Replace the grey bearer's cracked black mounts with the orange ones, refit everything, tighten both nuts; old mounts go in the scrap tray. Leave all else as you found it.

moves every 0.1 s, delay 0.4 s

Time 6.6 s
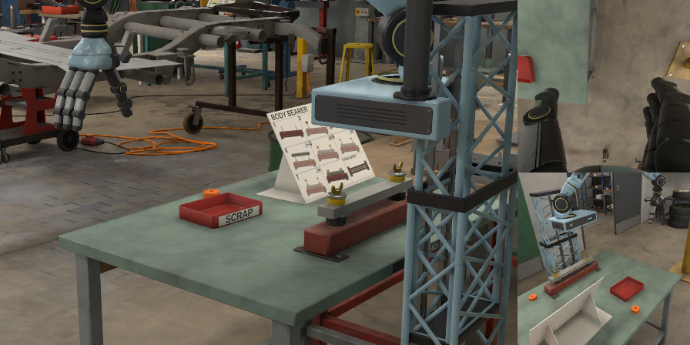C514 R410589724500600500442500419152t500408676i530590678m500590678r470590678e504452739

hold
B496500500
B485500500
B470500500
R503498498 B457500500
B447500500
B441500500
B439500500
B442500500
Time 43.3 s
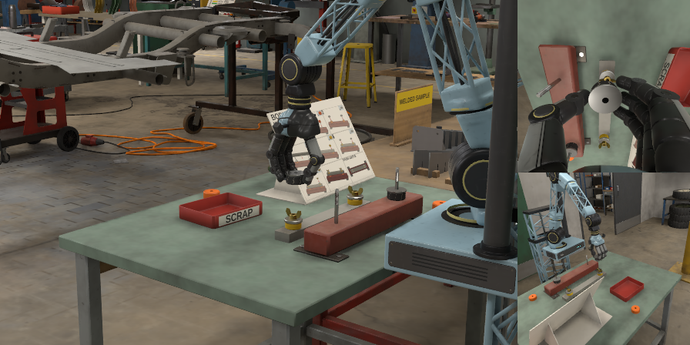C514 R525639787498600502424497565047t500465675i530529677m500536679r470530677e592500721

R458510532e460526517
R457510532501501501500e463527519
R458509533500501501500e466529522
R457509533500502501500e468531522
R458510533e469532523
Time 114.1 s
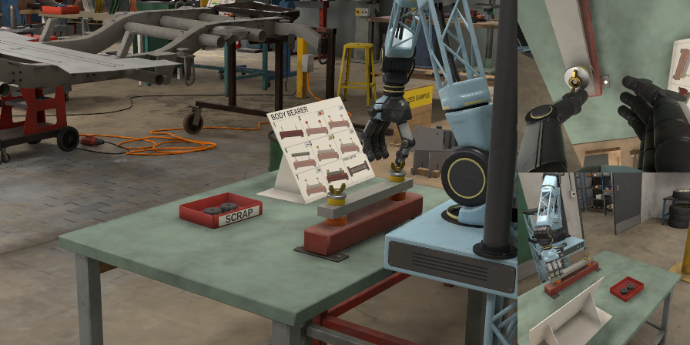C514 R597639838498600503435497576056t500460676i530539678m500539678r470539678e601501743

R477501527499496500500
R500501534499497500500
R520500529500497500500t500503499
R533500509501496501500t500504499
R534500489501496501500t500502500
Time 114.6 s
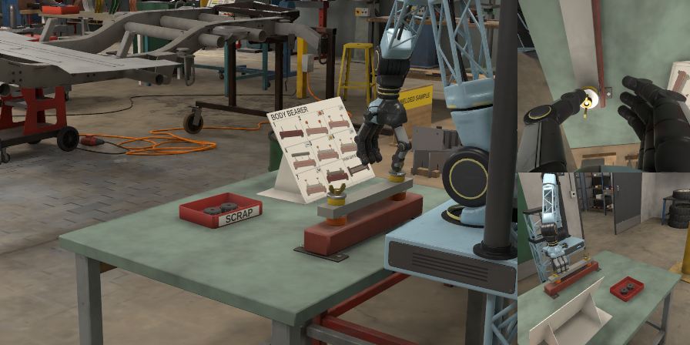C514 R589639829497600503429496571060t500456676i530539678m500539678r470539678e604499736

R520500471501496500500
R501500463500496500500t500498501
R479501471500496500500t500496501
R466500487500496500500
R467501510499496499500t500498500
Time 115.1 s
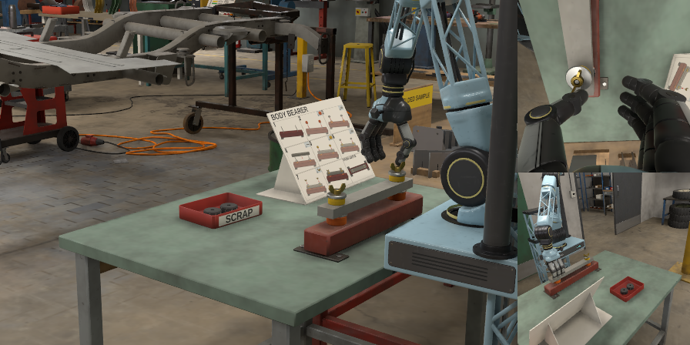C514 R596639837497600502425496566055t500461675i530539678m500539678r470539678e603500742

R478501527499497500500e473510521
R500501534500498500500t500502500
R521500529t500504500
R534499510t500504500
R535500490i500498500m500499500r500498500
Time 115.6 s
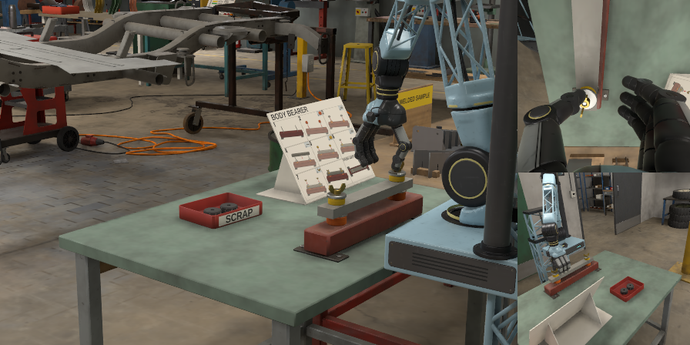C514 R588639828497600503420496560061t500455676i530539678m500539678r470539678e605499736

R520500472t500503500i500496500m500496500r500496500
R503501465t500503500i500498500m500498500r500498500
R496501475t500509498i500495499m500495499r500496499
R497500489499500500500t500515497i500492499m500492499r500492499
Rt500499500i500499500m500498500r500498500
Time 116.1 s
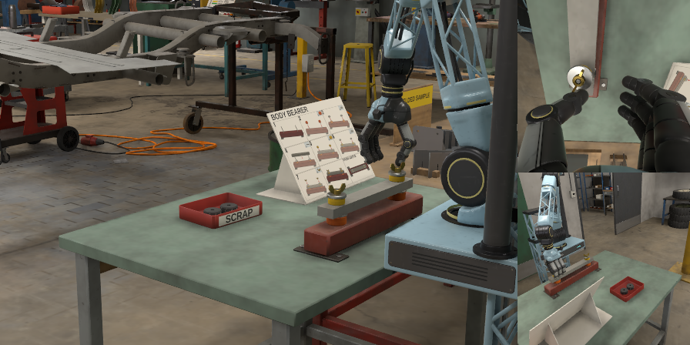C514 R596639836497600502419496559055t500461676i530539678m500539678r470539678e603500742

hold
R498500500500500500500t500498501i500500501m500501501r500500501
R501501500500498500500i500495500m500496500r500496500
R504501499500495500500t500501500i500491500m500492500r500492500
R506501500500493500500t500500499i500489500m500489500r500489500
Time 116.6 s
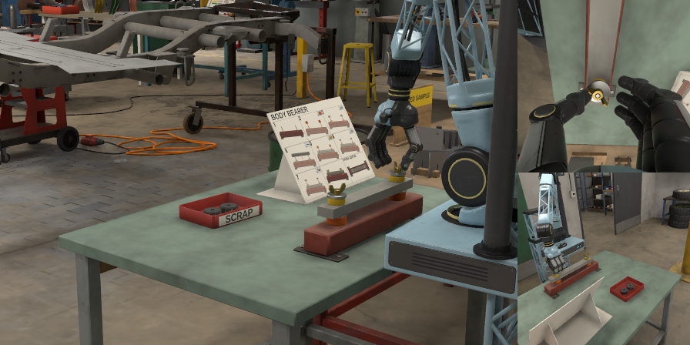C514 R597640826497600502419496558042t500467675i530532677m500532677r470532677e609498735

R505500500500493500500t500503499i500499500m500501500r500499500
R504500500500495500500t500512497i500497499m500498499r500498499
R503500498t500503500i500498500m500499500r500498500
R504500498t500504500i500495500m500496500r500496500
R504500498500504500500t500504502m500497501
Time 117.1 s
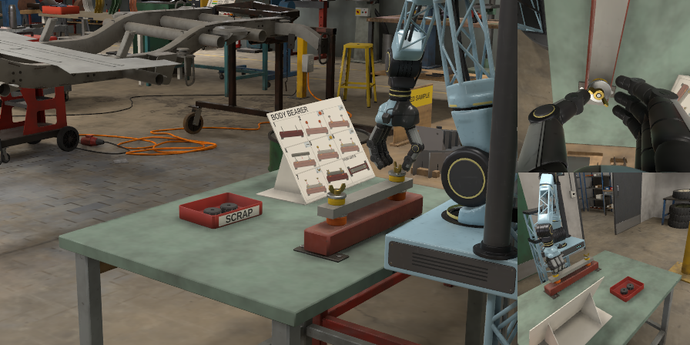C514 R598640826497600502415496553040t500464676i530527678m500527678r470527678e609498735

R502500499500517500500t500503501i500497500m500496500r500497500
R500500499500530500500t500504500m500496500
R499500500500537500500t500505500m500497500r500498500
R500500500500540500500t500507498i500497499m500497499r500497499
R500500500500541500500t500515495i500493498m500493498r500493498
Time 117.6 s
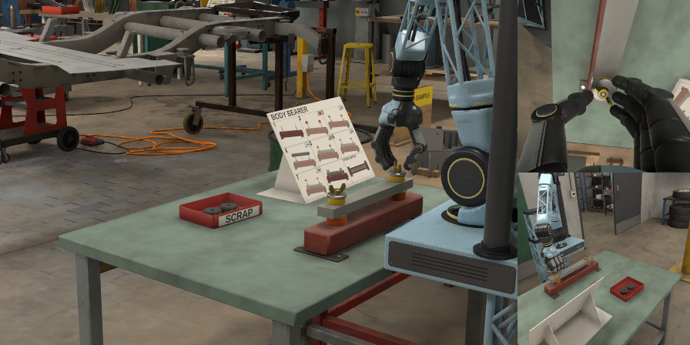C514 R600640826497600502414496551031t500470675i530522678m500524678r470523678e610497735

R500500500500541500500t500518493i500491497m500490497r500492497e490501498
R500500500500542500500t500516494r500493498
R499500500500542500500t500512496i500497499
R499500501500542500500t500509498i500501501m500492498r500500501
R499500501499542499500t500507498i500503501m500492498r500502501
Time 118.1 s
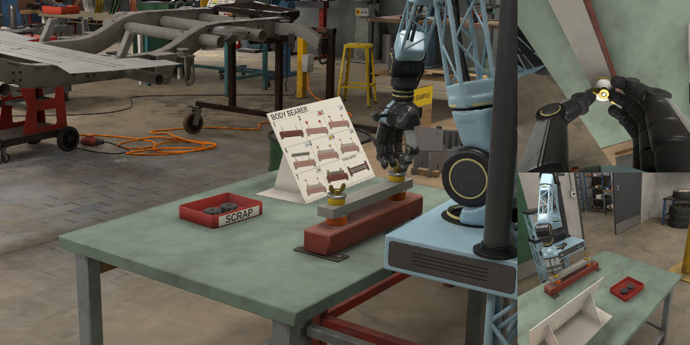C514 R600640825498600504462496593024t500475675i530518677m500522678r470519677e609497734

R499500501499539499500t500505498i500504501m500493498r500503501
R499500502500532500500t500504499i500504501m500494498r500504501
R500500502501519500500t500502500m500495499
R500500501500508500500i500503501r500503501
R500501501500504500500i500502501
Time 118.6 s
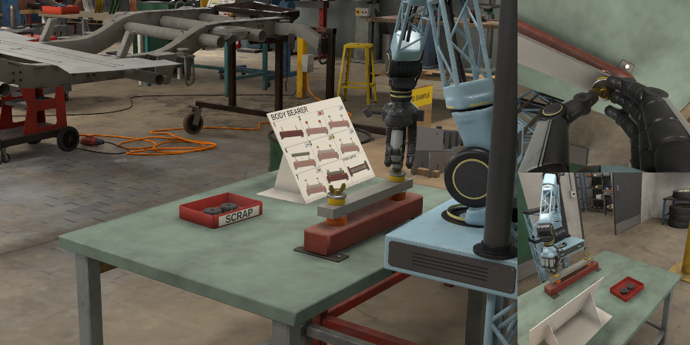C514 R600640825501600504535496593021t500479675i530513676m500523678r470513676e603498733

hold
Rt500502500
R500501501500501500500r500501500
R500501501500493500500t500500499i500502500m500497499r500503501
R500500501500486500500t500498500i500504500m500499499r500504501
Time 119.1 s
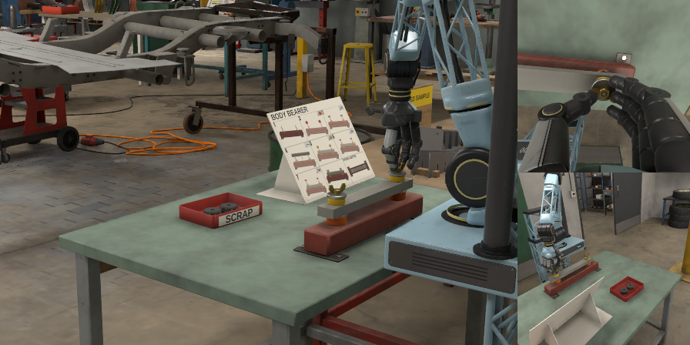C514 R600640825502600503559496580022t500478675i530518677m500523679r470517677e601499733

R500496501500486500500t500494501i500508501m500504500r500508501
R500491500500488500500t500497501i500504501m500502500r500504501
R500484500500486500500t500494500i500505500m500505500r500505500
R500477500500486500500t500498500i500501500m500501500r500502500
R500463500500490500500t500495500i500505500m500504500r500505500
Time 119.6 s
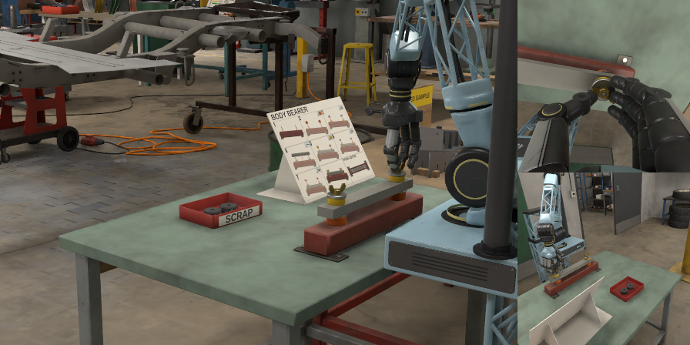C514 R600640825502600503549496587021t500477675i530520678m500522678r470520678e602498733

R500452499500492500500t500493500i500507500m500507500r500507500
R501445498500488500500t500490500i500510500m500510500r500510500
R501449497499484499500t500488500i500511500m500512500r500511500
R500461498499484499500t500488500i500512500m500512500r500512500
R500476499499488500500t500488500i500512500m500512500r500512500
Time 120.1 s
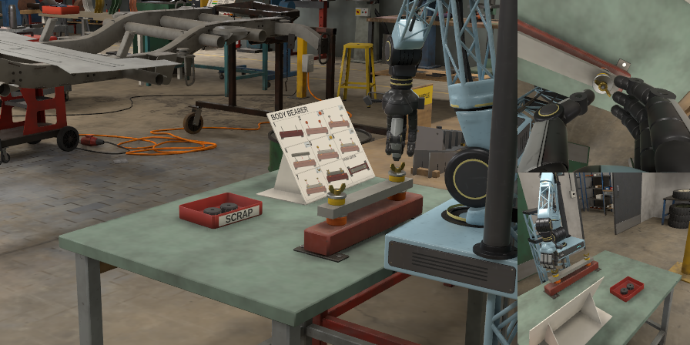C514 R600629826501600504528496596031t500472676i530526678m500526678r470526678e613496727

R500489499499494500500t500487500i500512500m500512500r500512500
Ri500509500
hold
hold
hold
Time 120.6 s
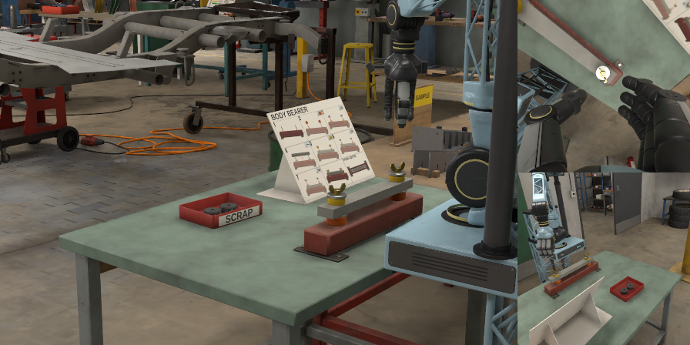C514 R600606825500600505505495600062t500457676i530542678m500542678r470542678e631494718

hold
hold
hold
hold
hold
